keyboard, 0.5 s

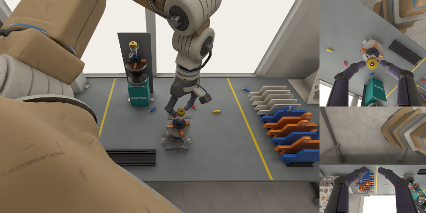R 448 297 -75, 1 97 25, -100 0 5, 24, tips 0 -21 146, 0 20 147. L 68 395 314, 0 100 0, -83 0 -56, 33, tips 0 26 146, 0 -25 146. Base. Head 48 50. Camera 609, 0 77 64, 100 0 0

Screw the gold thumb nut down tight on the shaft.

L> s1 e1 x9 thumb 0 -5 0 index 0 4 0
